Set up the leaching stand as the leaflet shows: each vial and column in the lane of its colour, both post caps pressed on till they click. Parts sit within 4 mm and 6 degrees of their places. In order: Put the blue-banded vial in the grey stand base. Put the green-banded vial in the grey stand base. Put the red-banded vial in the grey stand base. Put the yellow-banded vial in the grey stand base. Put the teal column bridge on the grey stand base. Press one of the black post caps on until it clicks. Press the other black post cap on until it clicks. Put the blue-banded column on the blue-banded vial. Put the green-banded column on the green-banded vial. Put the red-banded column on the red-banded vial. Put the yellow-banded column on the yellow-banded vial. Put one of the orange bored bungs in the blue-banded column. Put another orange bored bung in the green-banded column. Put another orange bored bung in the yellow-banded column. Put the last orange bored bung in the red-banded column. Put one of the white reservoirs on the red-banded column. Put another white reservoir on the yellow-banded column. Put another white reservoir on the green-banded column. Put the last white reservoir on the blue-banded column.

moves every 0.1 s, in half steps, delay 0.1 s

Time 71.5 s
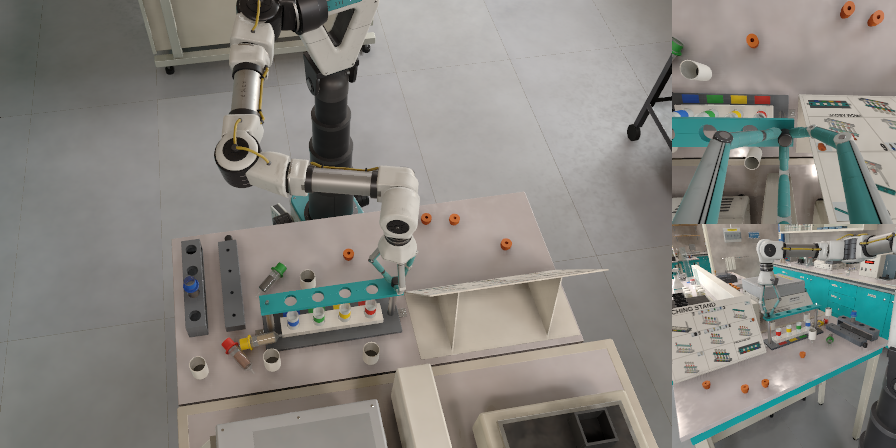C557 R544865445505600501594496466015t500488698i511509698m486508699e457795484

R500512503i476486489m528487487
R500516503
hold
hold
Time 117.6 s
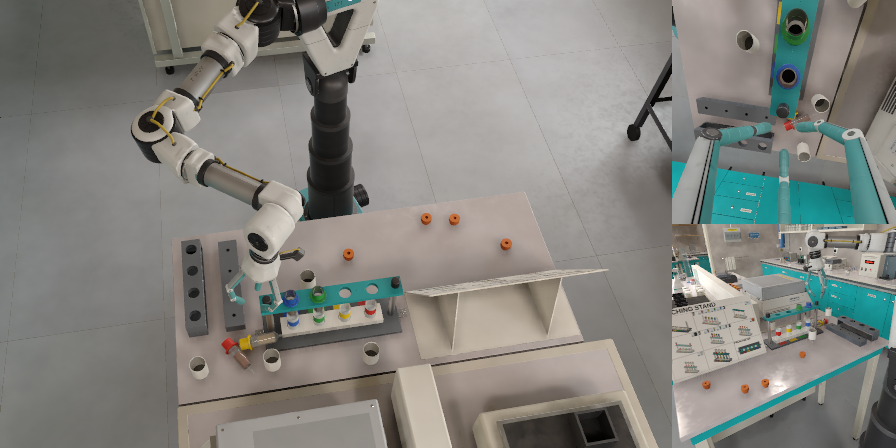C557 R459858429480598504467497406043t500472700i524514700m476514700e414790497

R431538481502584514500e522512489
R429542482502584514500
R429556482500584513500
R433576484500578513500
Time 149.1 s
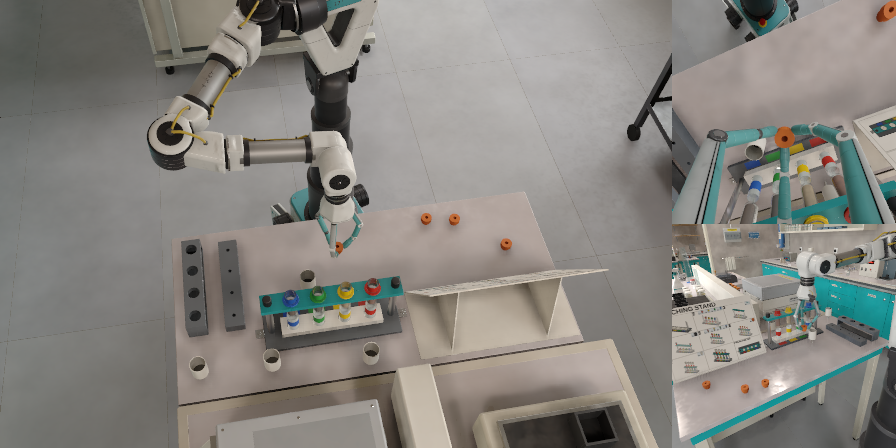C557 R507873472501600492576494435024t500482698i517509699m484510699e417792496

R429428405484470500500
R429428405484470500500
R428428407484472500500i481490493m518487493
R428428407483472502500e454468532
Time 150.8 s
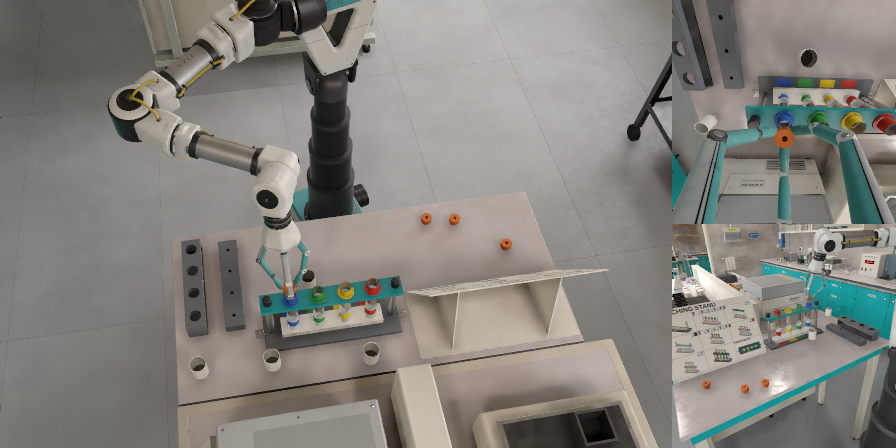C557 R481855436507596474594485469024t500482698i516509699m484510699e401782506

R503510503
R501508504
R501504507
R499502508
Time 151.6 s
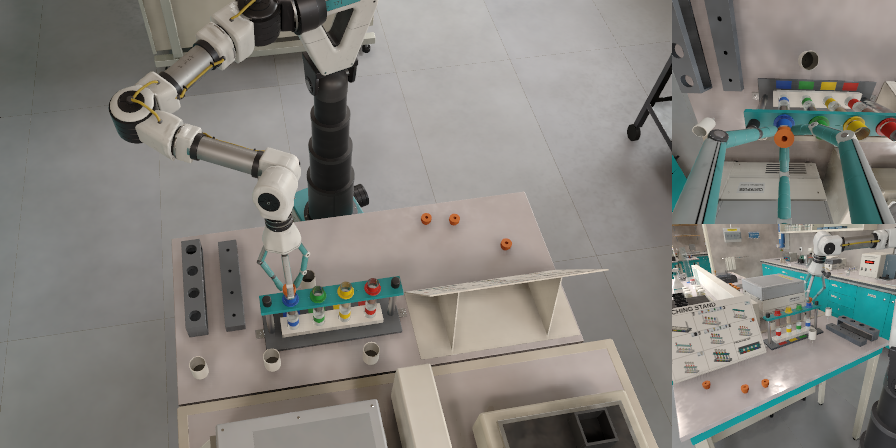C557 R481858436506597476594486468024t500482699i516509699m484510699e401783506

R503504492522500505500
R504504489531500505500
R505506488534500505500
R505504490530500504500
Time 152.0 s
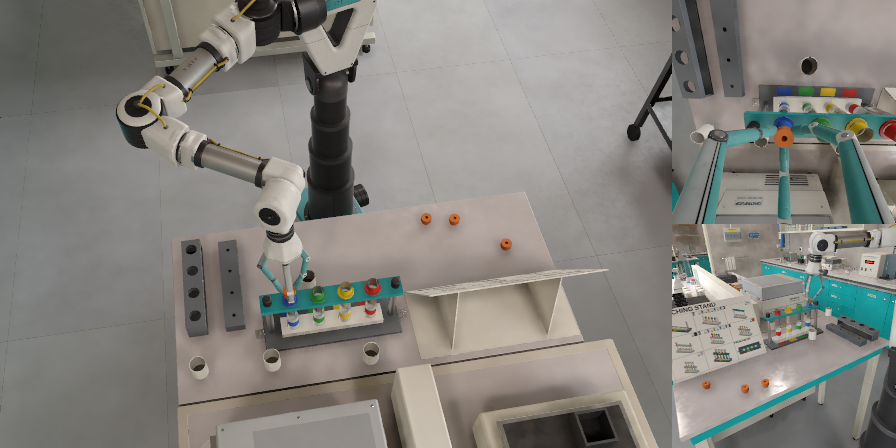C557 R481859435503600491594494467024t500482699i516509699m484510699e408783501

R505502496
hold
hold
R501500504
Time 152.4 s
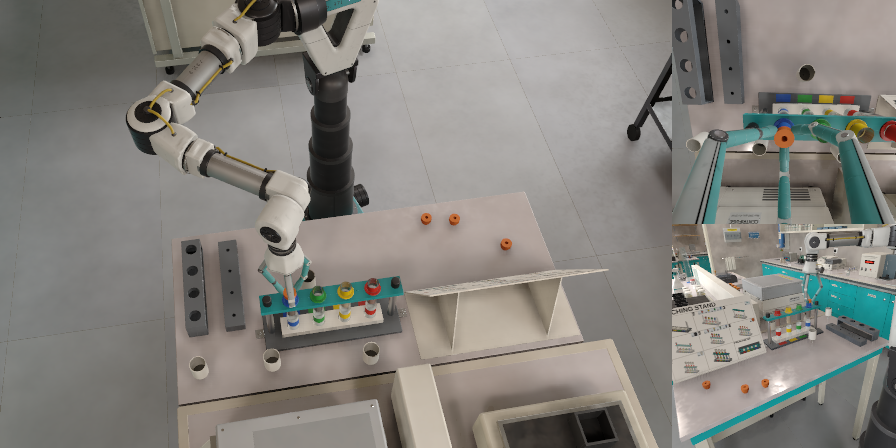C557 R481860435503600499594497466024t500482699i516509699m484510699e411783498

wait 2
Rt500507498i489494497m510494497
Rt500501500i499499500m501499500
Rt500499500i501500500m499500500
Rt500498500i501501500m499500500
Rt500498500i501501500m499501500
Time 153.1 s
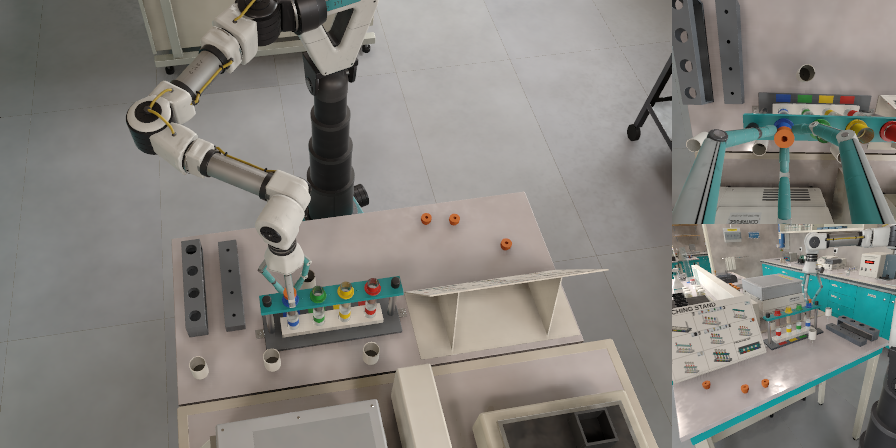C557 R482860435503600499594497466028t500480699i518510699m482511700e411783498

Rt500498500i502501500m498501500
Rt500493500i506504500m493504500
Rm494503500
Rt500495500
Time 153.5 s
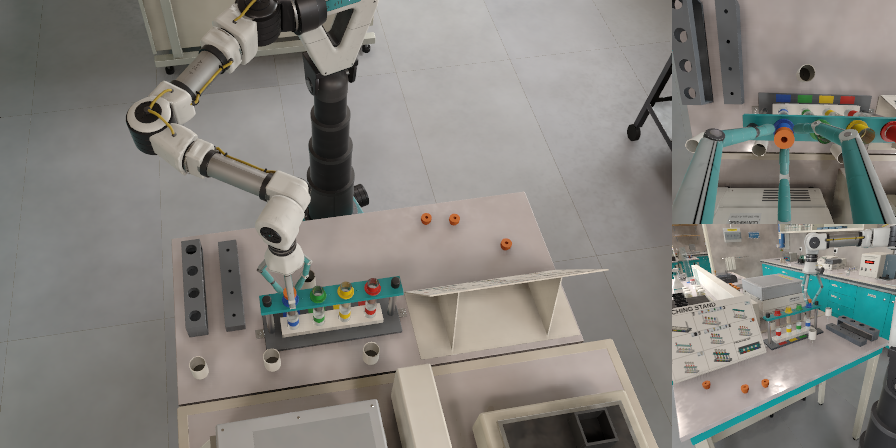C557 R481860435503600499594497466041t500474699i523513699m477514700e411783498

hold
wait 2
R500474503
R505452506t500499500i501501500m499500500
R522438523
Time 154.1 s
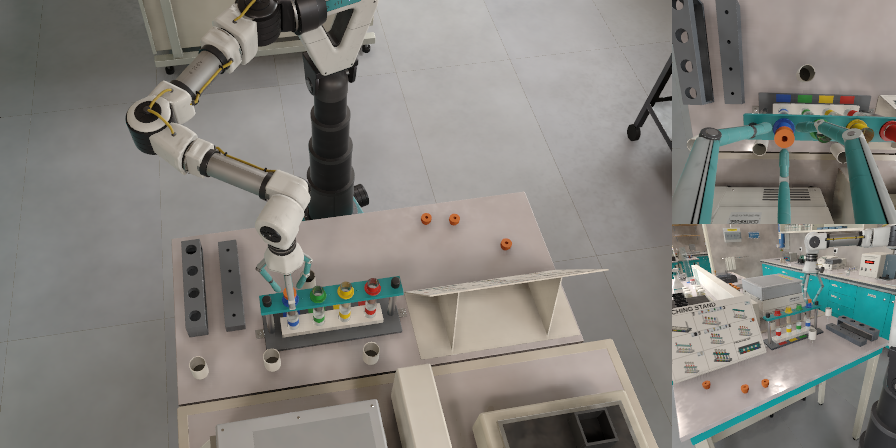C557 R482857435503600498594497466044t500472699i524514699m476514700e411782498

R546444545t500499500
R572470565501500502500e515488490
R589500579
R597522588
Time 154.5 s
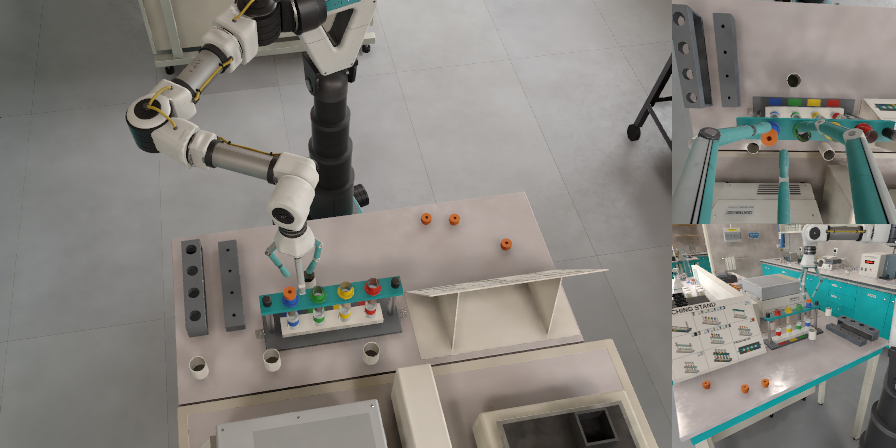C557 R491851444502600499594497466045t500471699i525515699m475514700e414780496

R599530591
R599532591
R601534593
R601536593e553520476
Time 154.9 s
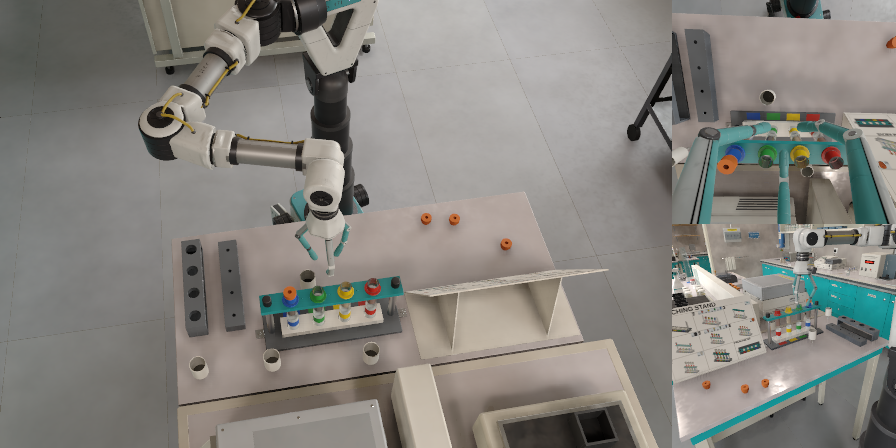C557 R507857458502600499594498466045t500471699i525515699m475514700e421783492

R601534593e560520475
R598534593501500502500e567520474
R599534591e576526475
R599534591e580526476
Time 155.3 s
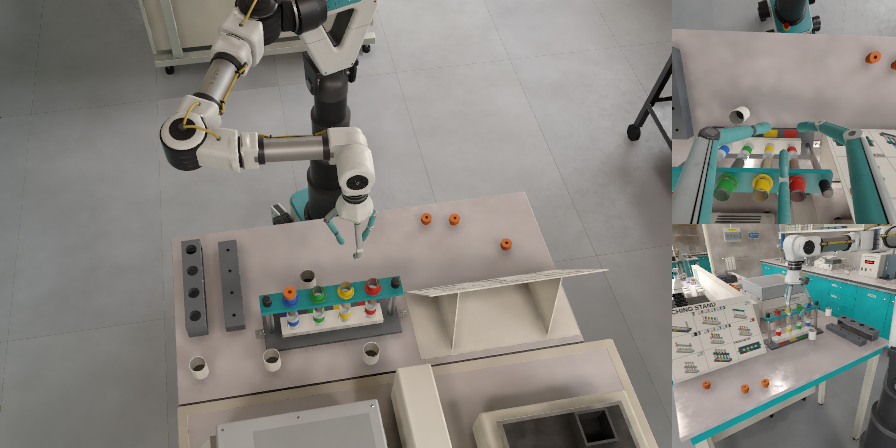C557 R524863473501600499594499466045t500471699i525515699m475514700e433787488

R601534593e585528480
R601534593e588528483
R599536591
R599536591
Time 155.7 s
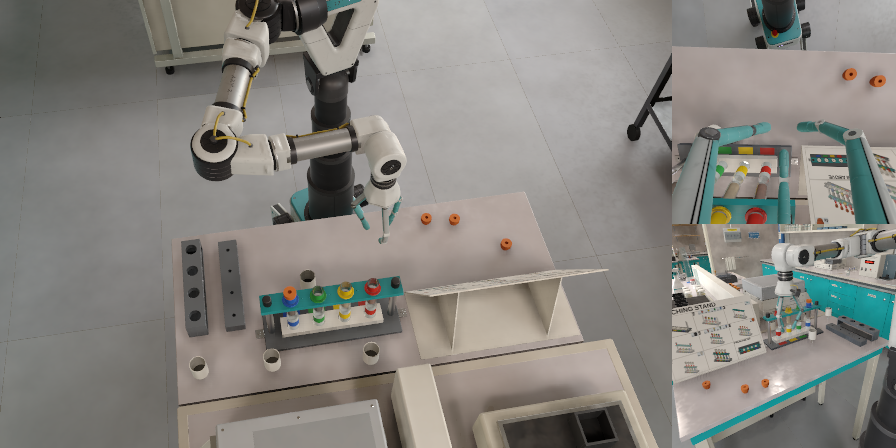C557 R540869487501600499594499466045t500471699i525515699m475514700e449791484

R599534591
R598534593501500502500
R599534591
R599536591e611530513
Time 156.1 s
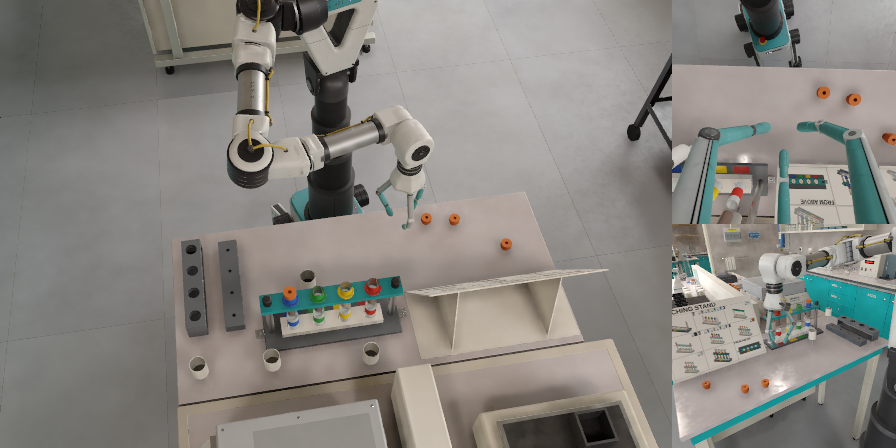C557 R557875502500600500594500466045t500471699i525515699m475514700e468797484

R598540590
R586556579
R570576566
R543584544
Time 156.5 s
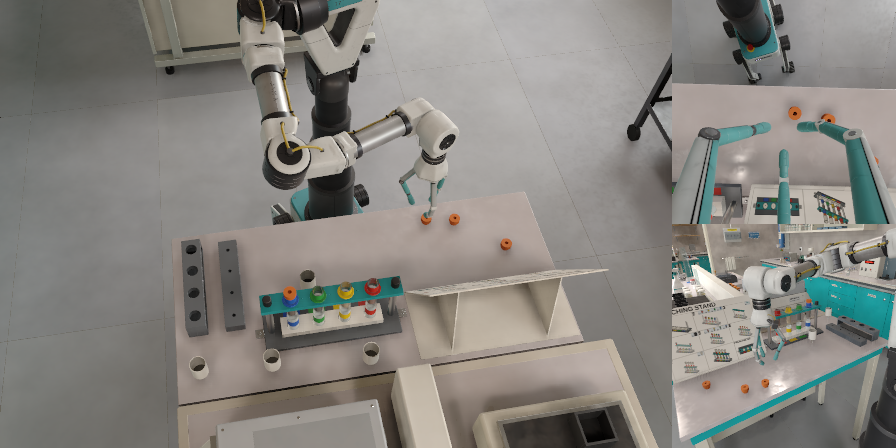C557 R571884515499600500594501466045t500471699i525515699m475514700e485804488

R522580523
R508554509
R501530504
hold
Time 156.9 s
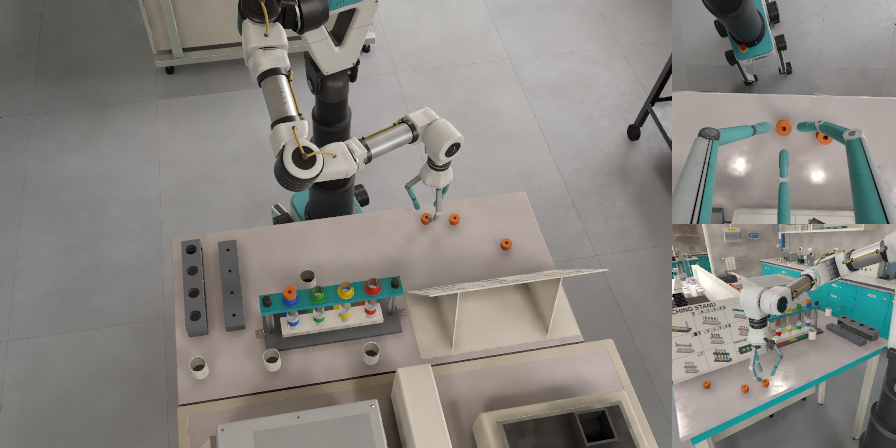C557 R574895518500600500594500466045t500471699i525515699m475514700e488810491

hold
hold
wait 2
R500516503
R498534501
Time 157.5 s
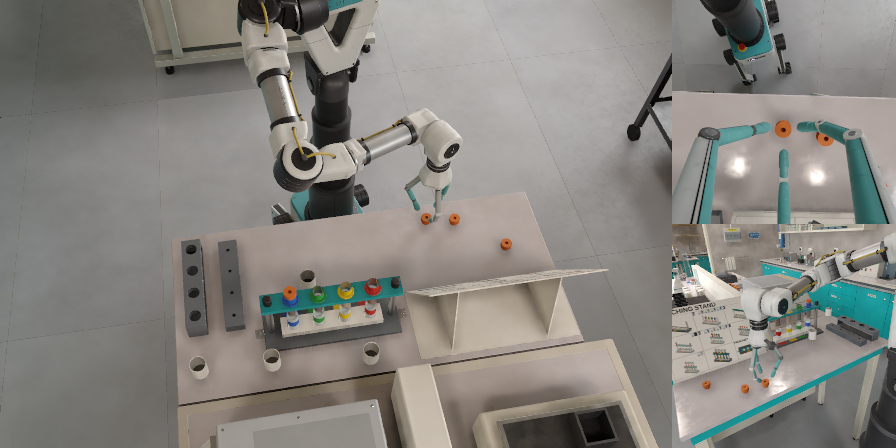C557 R574896518500600500594500466045t500471699i525515699m475514700e487811491

R498546501
R500546500
R501532502
hold
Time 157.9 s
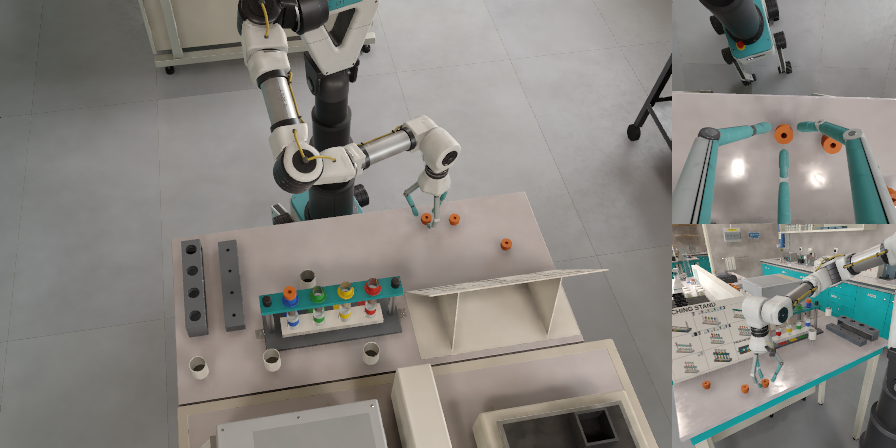C557 R574903518500600500594500466045t500471699i525515699m475514700e487814492

hold
Rt500502500i498498500m503499500
Rt500504500i496497500m505497500
Rt500504500
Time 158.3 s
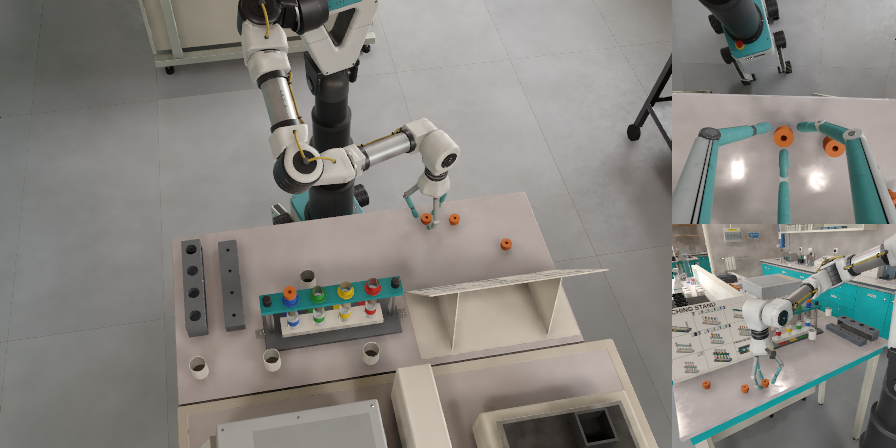C557 R574904518500600500594500466041t500473699i523513699m477513700e487815492

Rt500504500i496498500m505497500
Rt500504500i496498500m505497500
Rt500504500i496498500m505497500
Rt500504500i496498500m505497500
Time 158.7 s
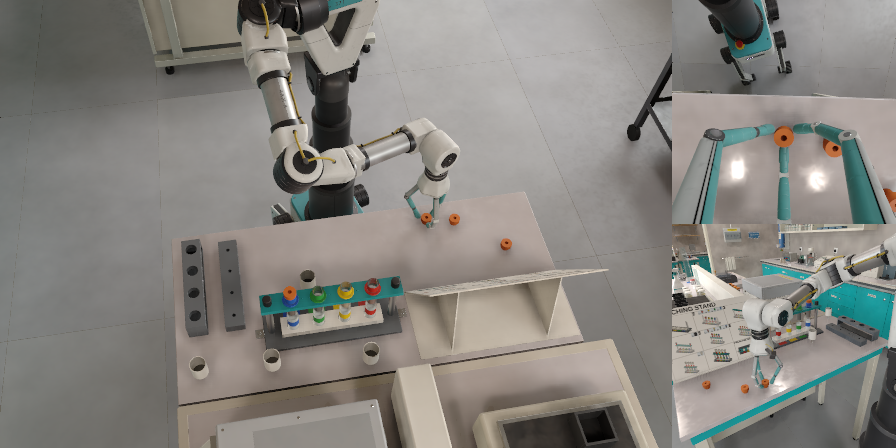C557 R574904518500600500594500466029t500478699i518510699m483509700e487815492

Rt500504500i496498500m505497500
Rt500502499i497498499m504498498
Rt500507497i490494496m511494495
Rt500513495i483490493m518490492
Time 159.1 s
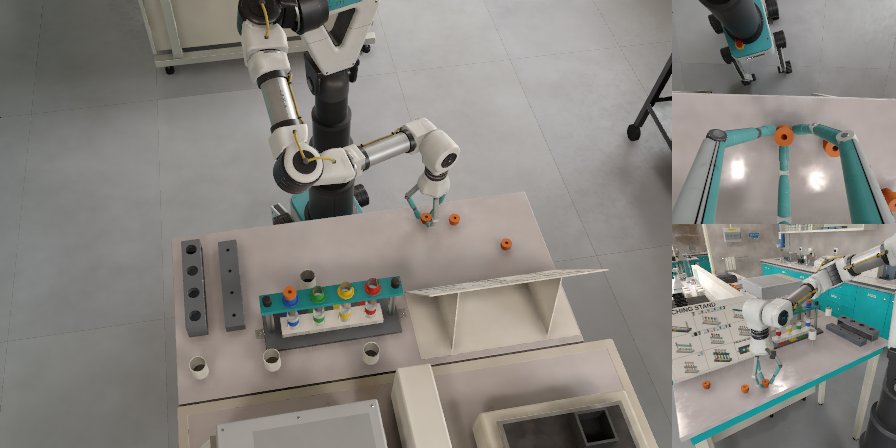C557 R574904518500600500594500466026t500479699i517509699m485509699e487815492

Rt500515495i480490492m519489492
Rt500514496i481490493m518489493
Rt500509498i487493495m512492495
hold
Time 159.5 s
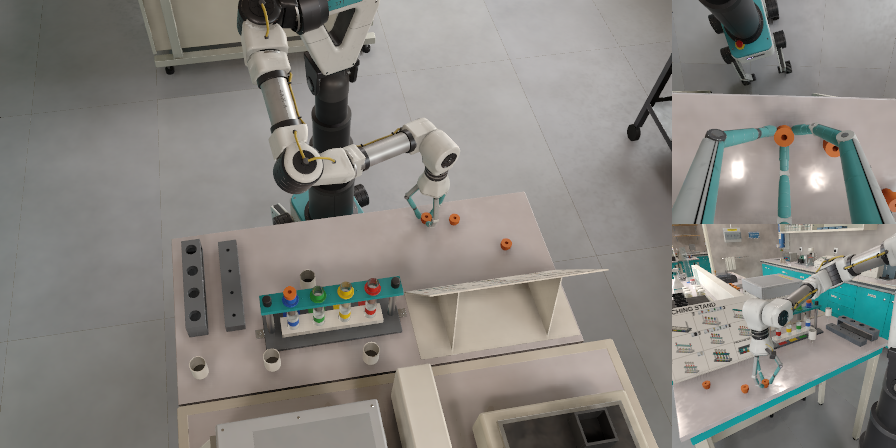C557 R574904518500600500594500466024t500481698i517509699m486509699e487815492

hold
Rm513492496
hold
hold
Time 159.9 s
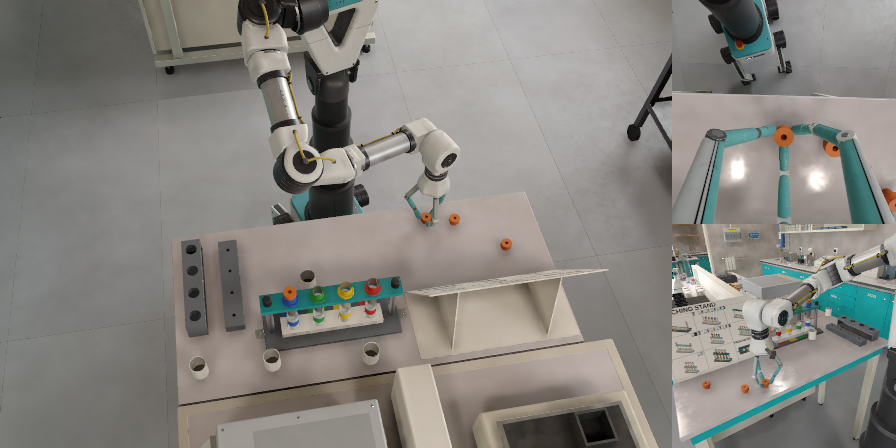C557 R574904518500600500594500466024t500480699i517509699m485508699e487815492

hold
R501474502e499482493
R499448498e495468485
R483420483e476452476
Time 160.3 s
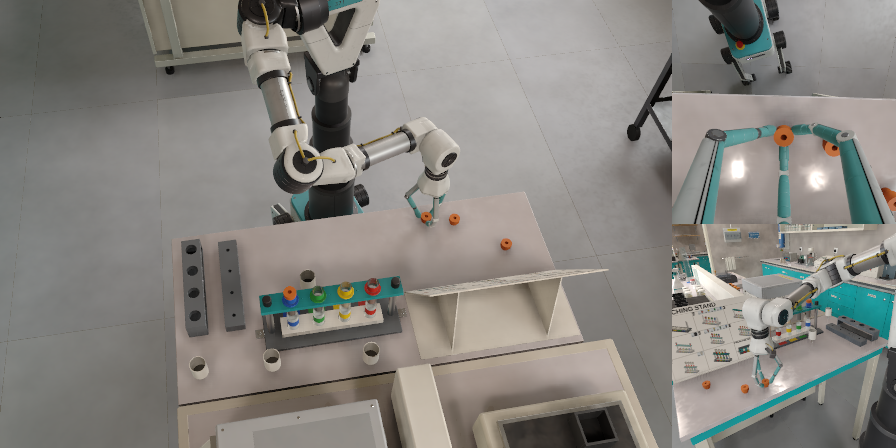C557 R574901517500600500594500466024t500480699i517509699m485508699e487813492

R463410466497500500500
R441414440494500500500
R424428423493500501500
R412438412493500501500
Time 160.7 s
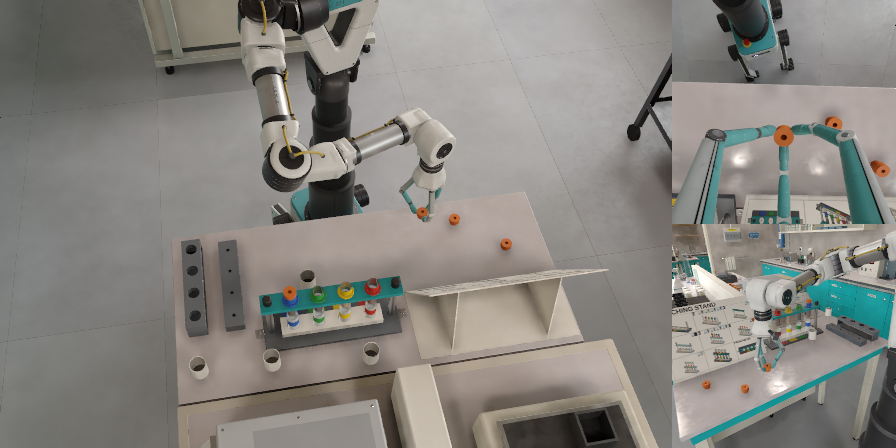C557 R566887509501600497594498466024t500480699i517509699m485508699e477804487

R408444408492500499500
R408444408492500499500e388450486
R408444408492500499500
R408444408492500499500
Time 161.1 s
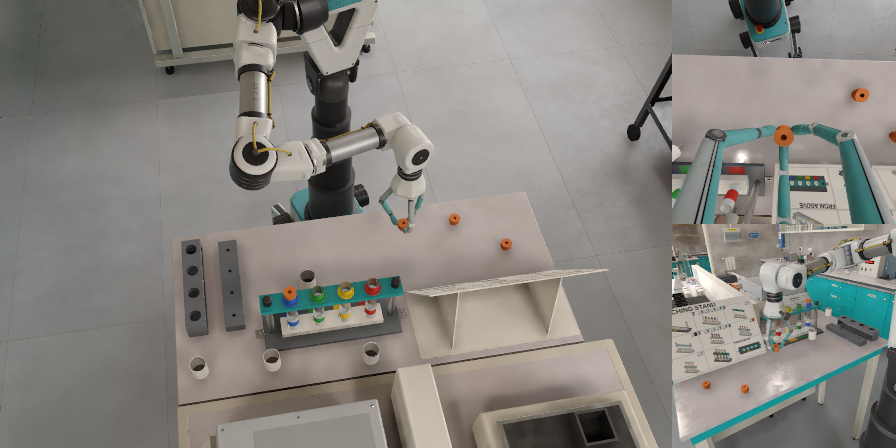C557 R550878493502600493594496466024t500480699i517509699m485508699e459797484

R408446408492500499500
R408446408493500501500
R409446407493500501500
R409446407492500499500e406462520
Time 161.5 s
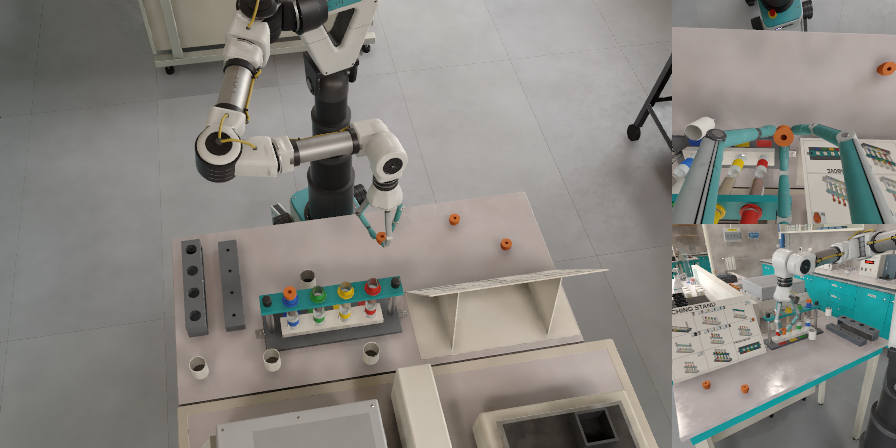C557 R535870477502599489594494467024t500480699i517509699m485508699e442790485

R409444407492500499500e409458523
R408444408490500501500
R408444408490500501500
R408446408490500501500
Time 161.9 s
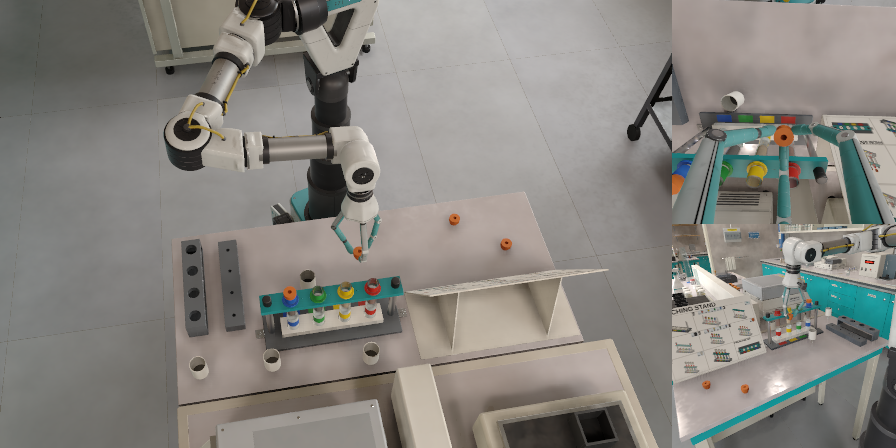C557 R520861460503599484594492467024t500480699i517509699m485508699e428784489

R409444407492500499500
R408446408492500499500
R412450412492500499500
R430480431
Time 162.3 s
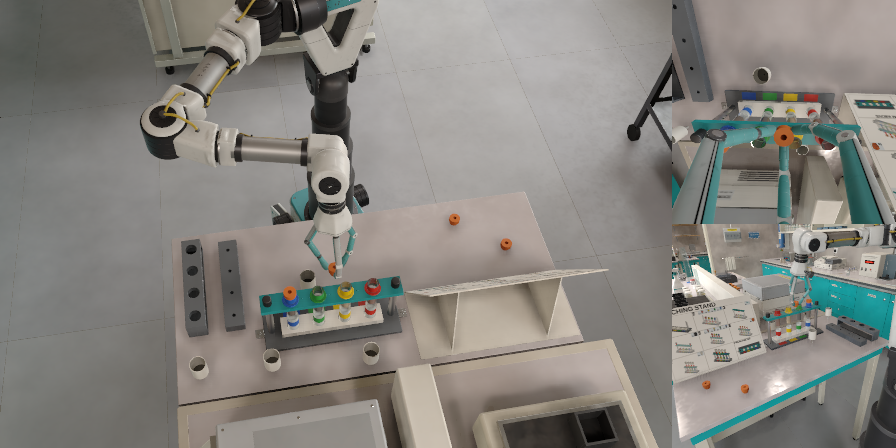C557 R504852444504598479594490468024t500480699i517509699m485508699e417781494

R452510454494502500500e470500518
R476524476
Ri487494496m513491495
hold
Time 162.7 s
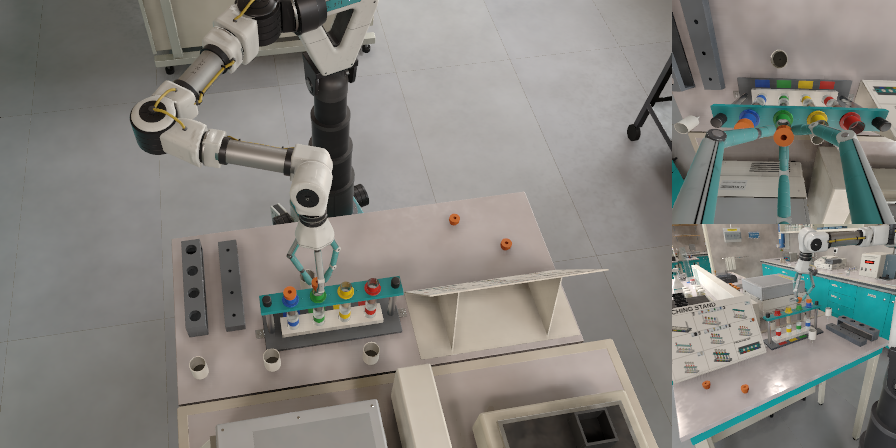C557 R498855438504597477594489467024t500480699i516509699m485508699e414781496

R500500503
hold
hold
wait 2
R501502504497500500500
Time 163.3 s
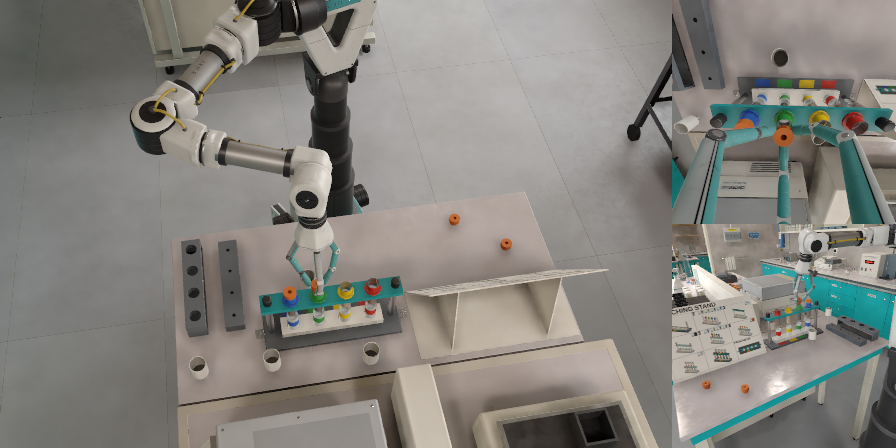C557 R498855437504597477594489467024t500480699i516510699m485508699e414781496

R501506507494500500500
R501508507
R501508507
R500506506
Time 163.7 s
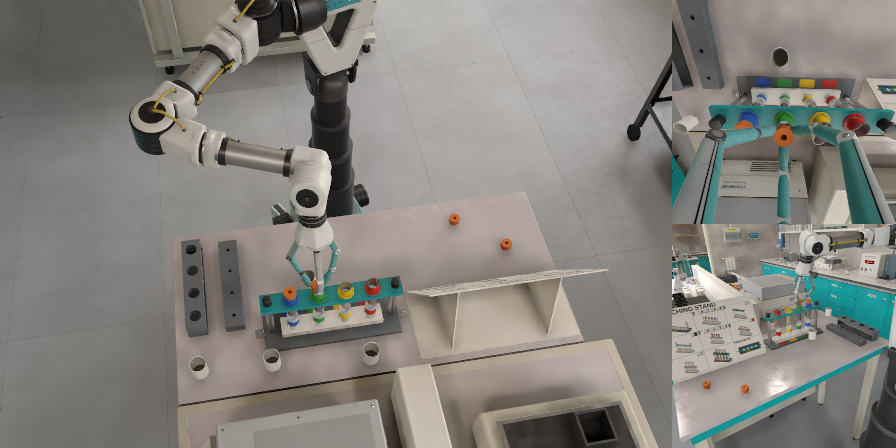C557 R498856438504597475594488468024t500480699i516510699m485508699e413782497

R499504508
hold
R501500507t500509498i488492496m514492495
R503502503504500499500
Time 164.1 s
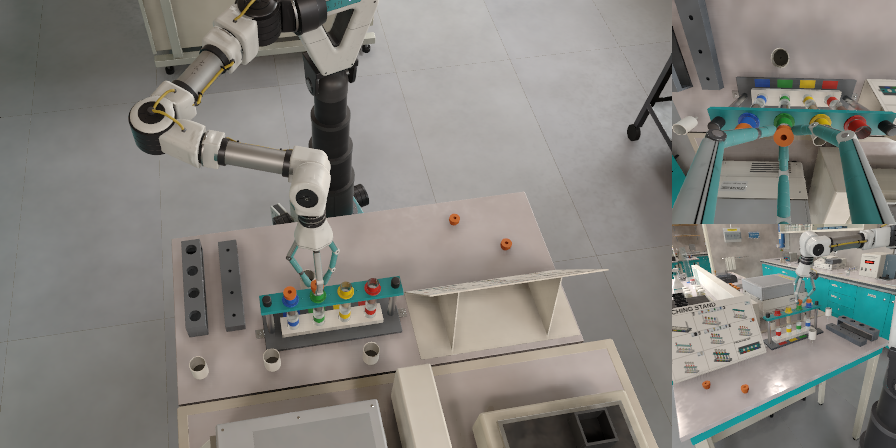C557 R498857438504597475594488468024t500480699i516509699m485508699e413782497

R502504499508500501500
R502504493518500503500
R502504490528500505500
R505504488534500505500
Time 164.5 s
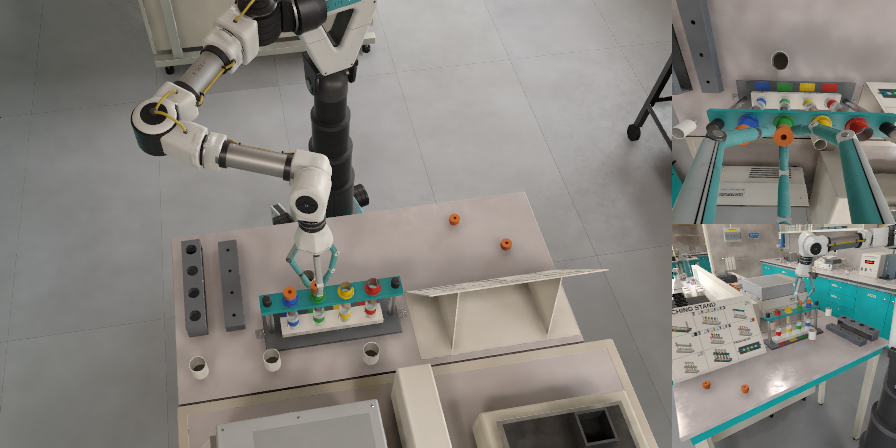C557 R498859438503599483594492467024t500480699i517509699m486508699e416782495

R505504488534500505500
R505504493
hold
R501502504504500502500
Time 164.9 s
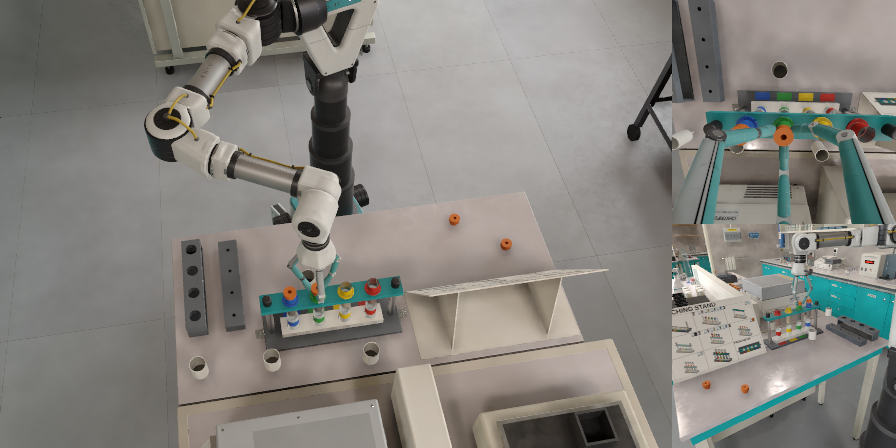C557 R498860437501600498594499466024t500480699i517509699m486508699e422781492

Rt500511497i485493495m515491494
Rt500513496i483492494m517489493
Rt500514496i481491493m518488492
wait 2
Rt500507498i491495497m509494496
Rt500500499i500500501m500500501
Rt500499500i501501500m499501500
Rt500498500i501501500m499501500
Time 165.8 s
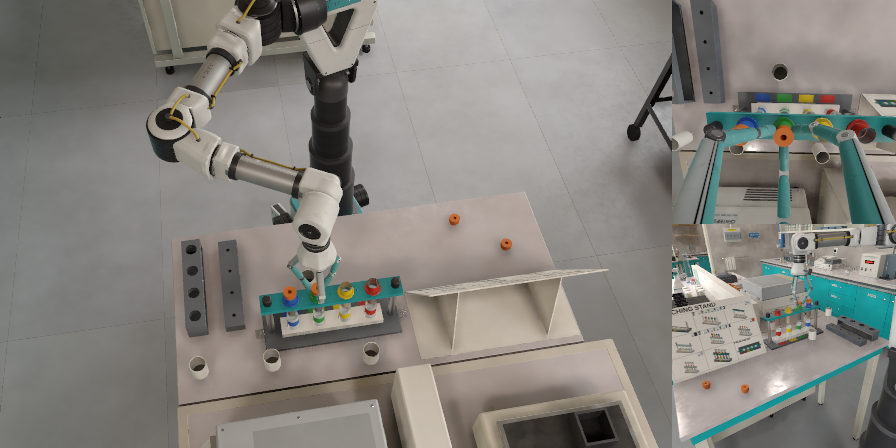C557 R498860437500600499594499466027t500479698i518510699m484509700e423782491

Rt500498500i502501499m499501499
Rt500497500i502501500m498501500
Rt500494500i505503500m492505500
Rt500496501i505503501
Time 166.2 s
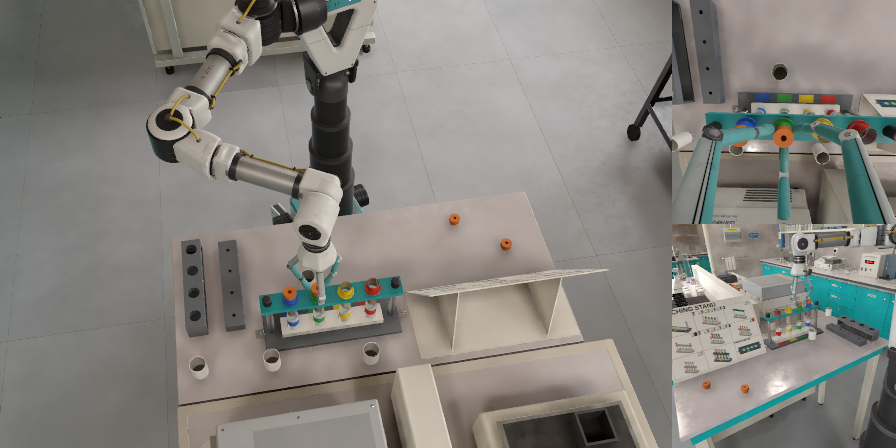C557 R498860437500600499594499466034t500475699i520511699m481511699e423782491

Rt500497501
R501496502i502502500
Ri501501500
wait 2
R501474504
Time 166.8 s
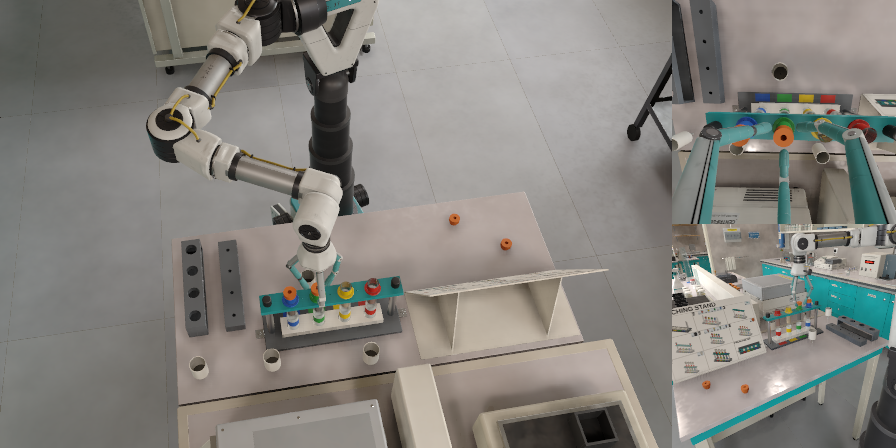C557 R498860437500600499594499466044t500472700i524514699m476514699e423782491

R504452507t500499500i501501500m499501500
R525438523
R548444543e515478493
R575470562e526486488
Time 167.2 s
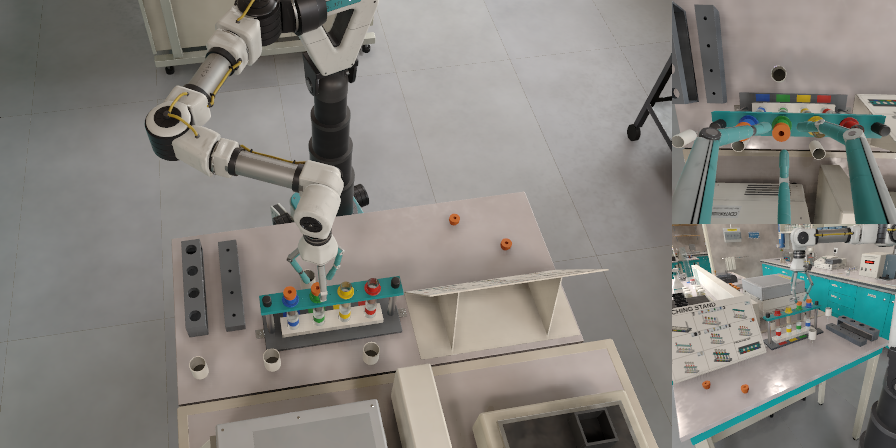C557 R501852440501600499594499466046t500471700i525515699m475515699e424779491

R591500578e537500484
R600522586e547508481
R603530589
R603534589
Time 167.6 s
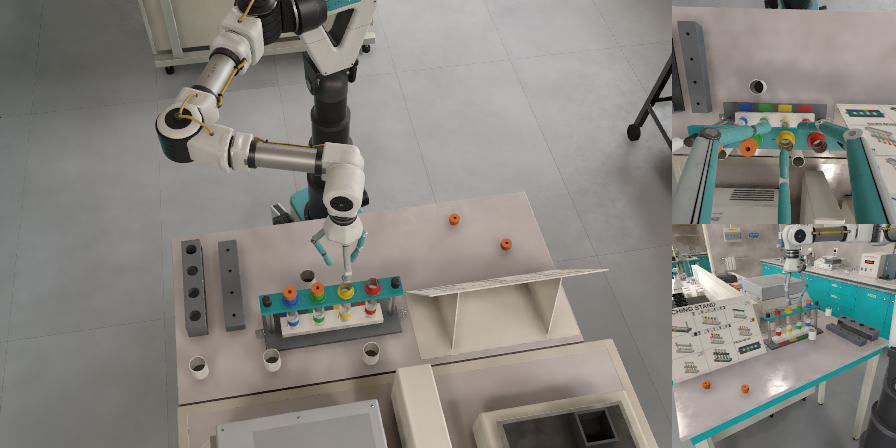C557 R516854452500600499594499466046t500471700i525515699m475515699e431779488

R603536589
R604536590
R604534590
R604534590e582522485
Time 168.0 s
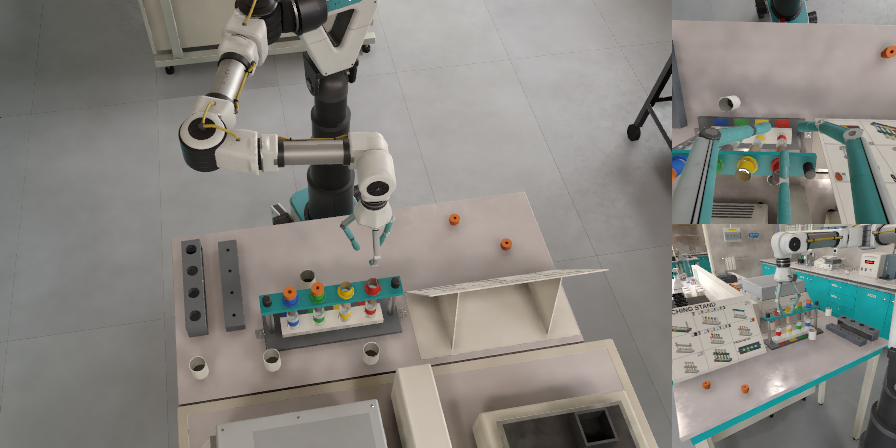C557 R533860466500600499594500466046t500471700i525515699m475515699e444783484

R603534589e585520488
R604534587502498499500e590522491
R603534589e591528496
R603534589e595530500
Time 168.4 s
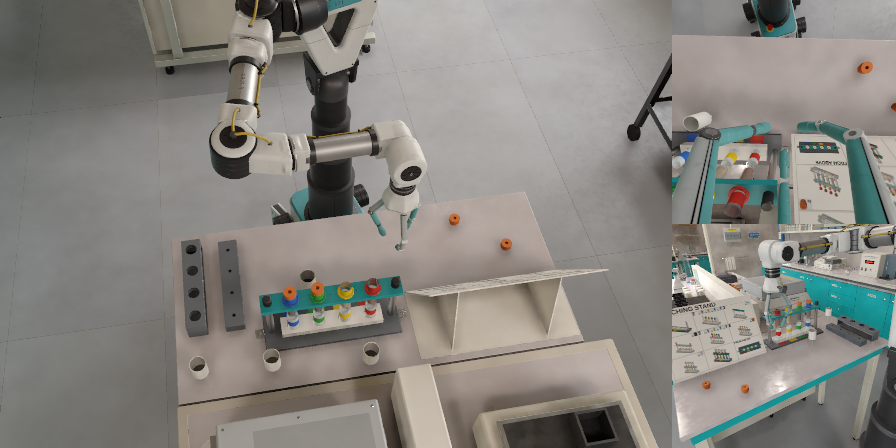C557 R550866481500600499594500466046t500471700i525515699m475515699e459786482

R603534589e599528505
R603534589e603526509
R604536590
R604534587
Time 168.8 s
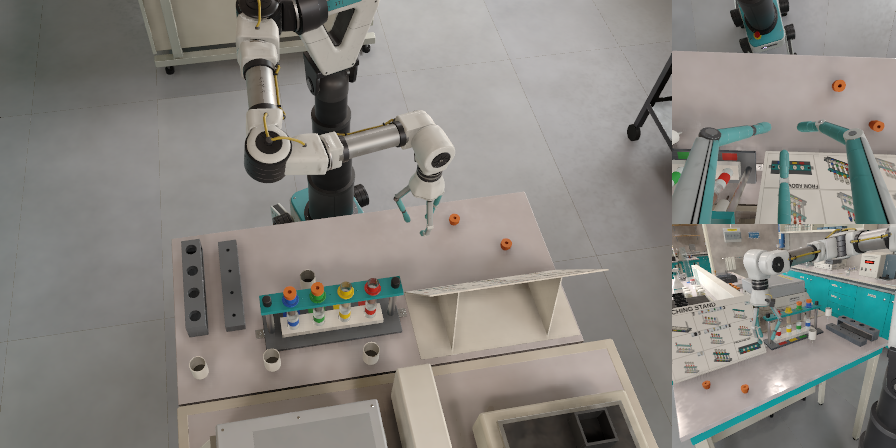C557 R567872495500600500594500467046t500471700i525515699m475515699e477791484

R603534589
R603536589
R600540586
R589556576e592536542
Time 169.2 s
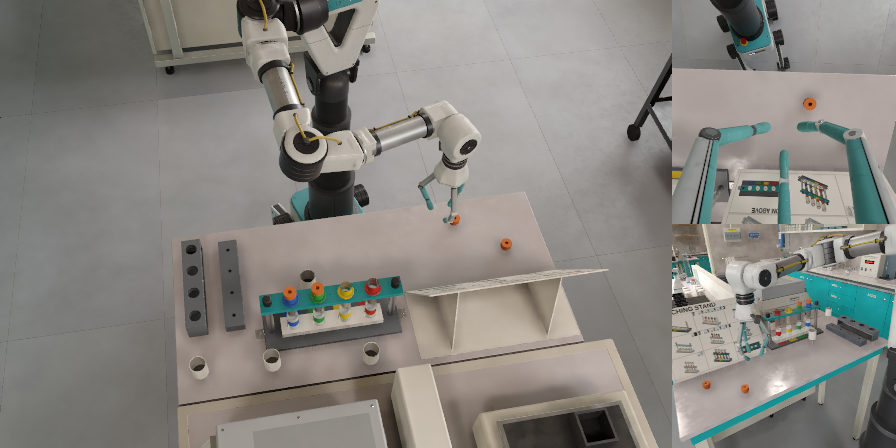C557 R584879509500600500594500467046t500471700i525515699m475515699e496796489

R572576565e576542543
R546584542
R524580524
R509556508
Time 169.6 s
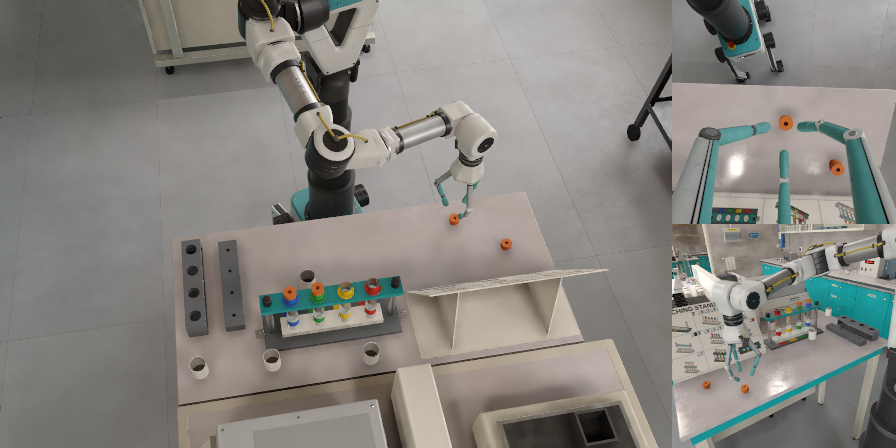C557 R594891517500600500594500466046t500471700i525515699m475515699e506803495

R501530504
hold
hold
hold
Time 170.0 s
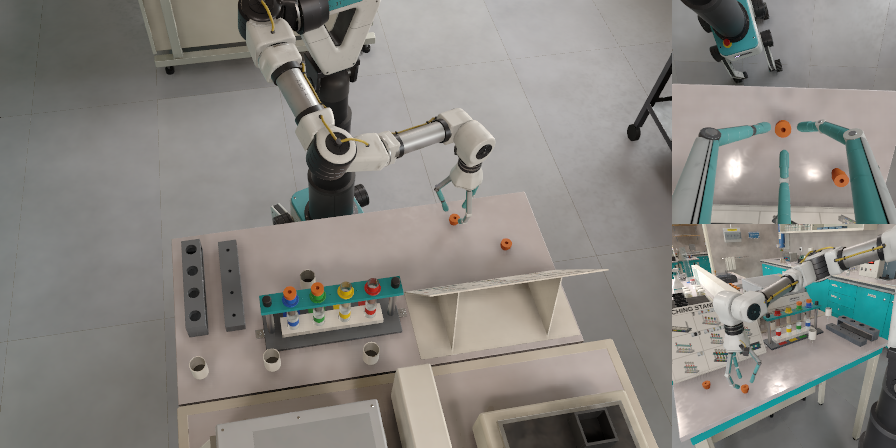C557 R594895517500600500594500467046t500471700i525515699m475515699e506806496

R500516503
R500534503
R500546503
R500544503500500500500
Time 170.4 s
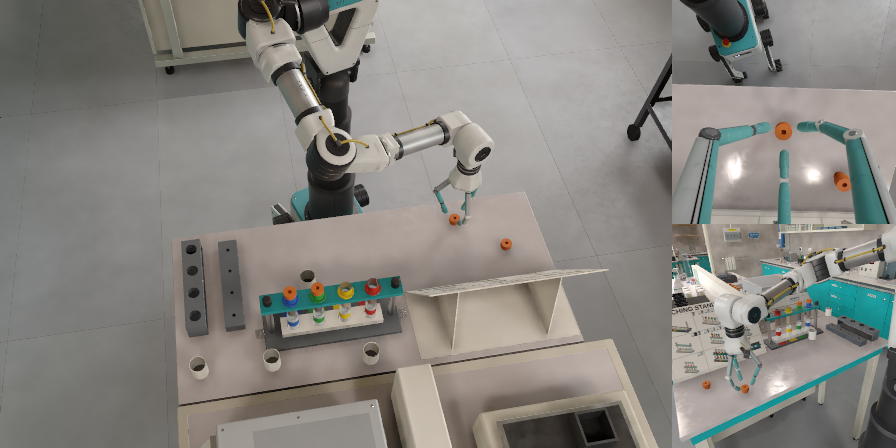C557 R594900517500600500594500467046t500471700i525515699m475515699e506808497

R500532503
hold
hold
Rt500503500i498499500m502498500
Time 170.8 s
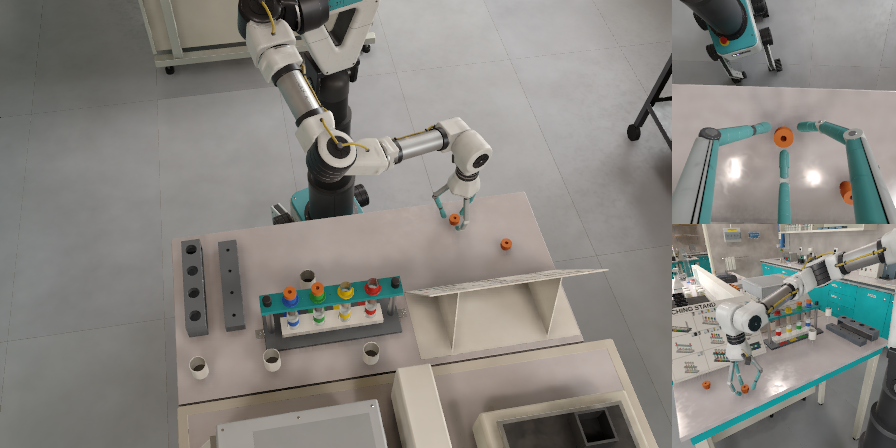C557 R594904517500600500594500467046t500471700i525515699m475515699e506810498

Rt500505500i496497500m504497500
Rt500505500
Rt500505500i496498500m504498500
Rt500505500i496498500m504498500
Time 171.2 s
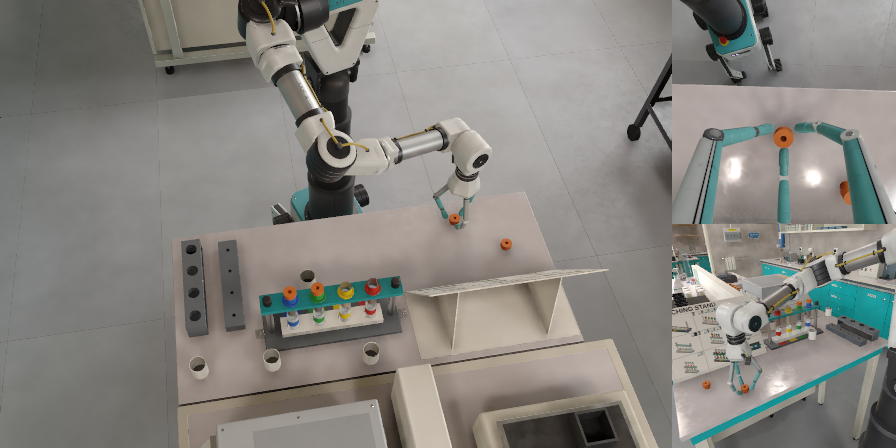C557 R594904517500600500594500467035t500477700i521512699m479512699e506810498

Rt500505500i496498500m504498500
Rt500505500i496498500m504498500
Rt500505500i496498500m504498500
Rt500500499i496498500m499500500
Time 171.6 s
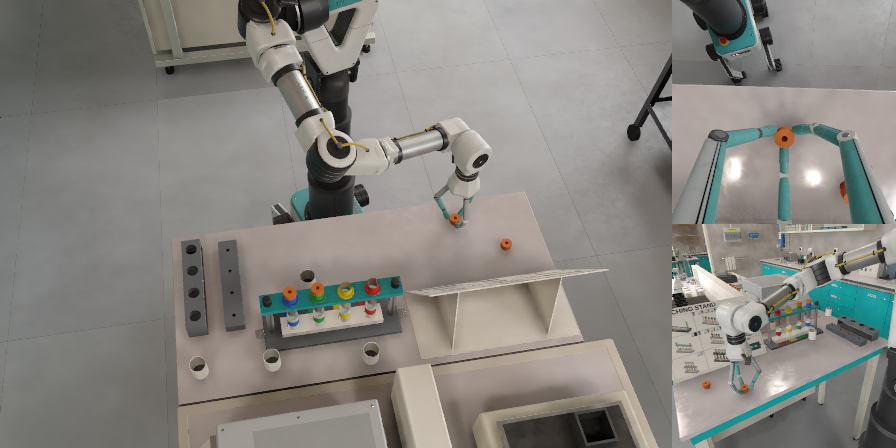C557 R594904517500600500594500467027t500482700i517510700m482511700e506810498

Rt500504498i496497498m505497498
Rt500510497i489493496m512492496
Rt500512497i488492495m515491495
hold
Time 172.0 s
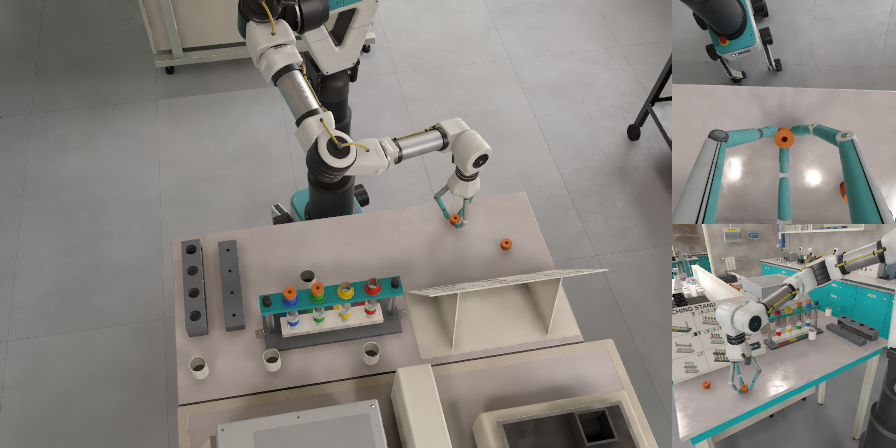C557 R594904517500600500594500467024t500483699i516510699m483510699e506810498

Ri488492496
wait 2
R500476503
R500450503
R496416498e492452478
